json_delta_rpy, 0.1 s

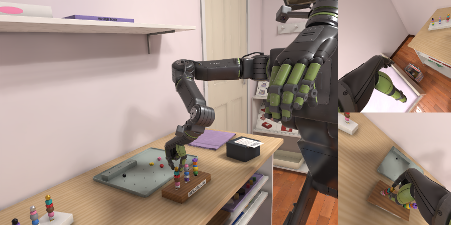R 471 -236 112, 1 0 -100, 35 -94 0, 9, tips 16 29 125, 15 62 126, 7 45 72, -10 41 64, -21 41 57. L 509 229 403, 0 0 -100, -100 0 0, 96, tips 15 12 123, 21 -106 124, 4 -106 125, -13 -107 122, -28 -104 102. Base. Camera 934 502 511, -51 -83 -22, -84 53 -7

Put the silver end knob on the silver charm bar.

{"right": {"grip": 0.09, "index": {"index_x": 0.5, "index_y": 1.4, "index_z": -0.1}}}
